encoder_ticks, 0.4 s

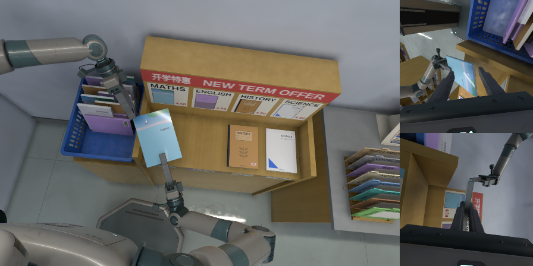R joints 19 40 -95 100 73 71 37, 427 -90 256, 82 48 31, -30 -9 95, 12. L joints 81 32 -96 89 119 -71 -10, 549 61 360, -39 -44 -81, 73 38 -57, 70. Torso joints 869. Base. Camera 194 -207 1248, 35 -1 -94, 21 -97 9
2261,2500,963,3187,2879,2861,2471,12,2966,2412,955,3060,3401,1238,1929,70,869,0,0,2048

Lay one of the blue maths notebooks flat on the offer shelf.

2227,2481,1052,3310,3225,2821,2233,0,3016,2384,818,3188,3079,1315,2173,33,870,0,0,2048
